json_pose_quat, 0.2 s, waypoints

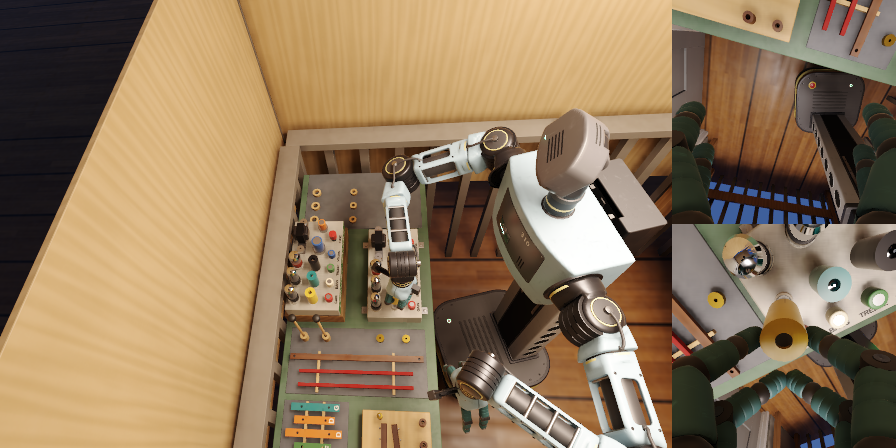R 398 -11 983, 0 0 -100, -70 -71 0, 26, tips 19 -21 131, 19 21 131, -19 8 127, -19 -5 127. L 340 301 1119, 0 0 -100, 0 -100 0, 112, tips 19 66 131, 19 -66 131, -19 -66 131, -19 66 131. Base. Camera 534 432 2176, 0 -53 -85, -97 19 -12
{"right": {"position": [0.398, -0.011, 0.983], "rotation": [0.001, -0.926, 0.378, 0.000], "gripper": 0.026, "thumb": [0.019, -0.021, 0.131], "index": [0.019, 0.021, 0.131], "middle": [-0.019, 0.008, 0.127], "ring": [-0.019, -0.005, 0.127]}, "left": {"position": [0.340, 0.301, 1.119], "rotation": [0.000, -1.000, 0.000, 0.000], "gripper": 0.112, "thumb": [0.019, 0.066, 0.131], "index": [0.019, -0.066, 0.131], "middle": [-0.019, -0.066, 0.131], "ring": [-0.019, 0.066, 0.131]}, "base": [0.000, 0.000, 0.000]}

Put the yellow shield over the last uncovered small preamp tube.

{"right": {"position": [0.397, -0.011, 0.965], "gripper": 0.011, "thumb": [0.019, -0.010, 0.128], "index": [0.019, 0.003, 0.125], "middle": [-0.019, 0.005, 0.126], "ring": [-0.019, -0.003, 0.126]}}
